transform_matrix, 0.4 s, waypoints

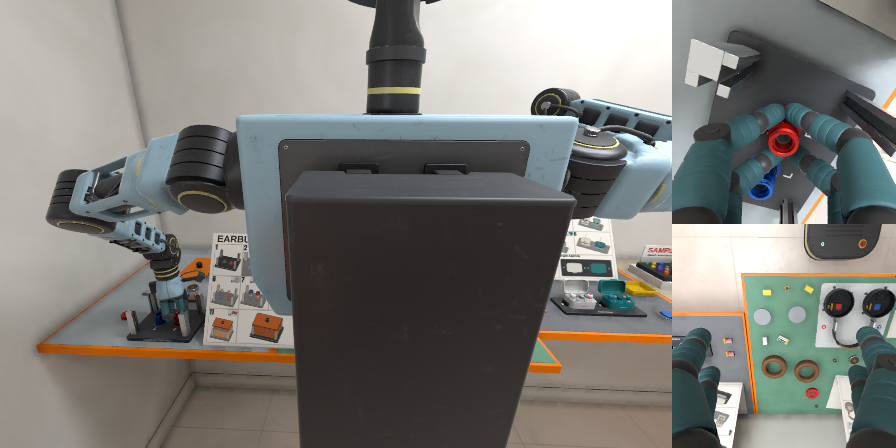R 332 -359 380, 0 0 -100, 0 100 0, 112, tips 19 -66 131, 19 66 131, -19 66 131, -19 -66 131. L 385 530 33, 0 -5 -100, -93 -36 2, 0, tips 19 8 130, 19 -7 130, -19 -5 129, -19 8 130. Base. Camera -335 54 590, 94 3 -35, 4 -100 0
right matrix: -1.000 0.000 -0.002 0.332 0.000 1.000 -0.002 -0.359 0.002 -0.002 -1.000 0.380; gripper: 0.112; thumb: 0.019 -0.066 0.131; index: 0.019 0.066 0.131; middle: -0.019 0.066 0.131; ring: -0.019 -0.066 0.131
left matrix: 0.356 -0.934 0.001 0.385 -0.933 -0.356 -0.046 0.530 0.044 0.016 -0.999 0.033; gripper: 0.000; thumb: 0.019 0.008 0.130; index: 0.019 -0.007 0.130; middle: -0.019 -0.005 0.129; ring: -0.019 0.008 0.130
base: 0.000 0.000 0.000

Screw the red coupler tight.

right matrix: -1.000 0.000 -0.002 0.332 0.000 1.000 -0.001 -0.359 0.002 -0.001 -1.000 0.380
left matrix: 0.928 -0.374 0.002 0.386 -0.373 -0.927 -0.047 0.528 0.019 0.043 -0.999 0.033; gripper: 0.008; thumb: 0.019 0.012 0.131; index: 0.019 -0.012 0.131; middle: -0.019 -0.014 0.131; ring: -0.019 0.013 0.131
